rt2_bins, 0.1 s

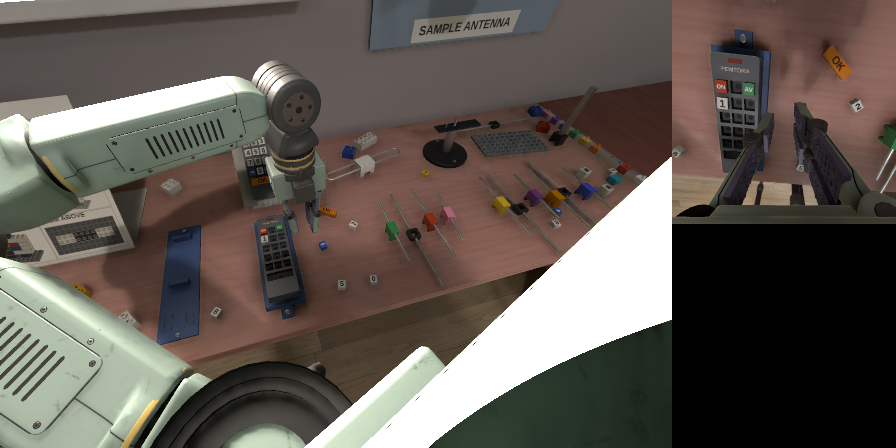R 537 -196 73, 0 0 -100, -24 -97 0, 23. Base. Camera 217 -44 496, 51 -37 -78, -58 -81 0

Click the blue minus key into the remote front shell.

0 121 122 125 128 128 131 204 128 128 128
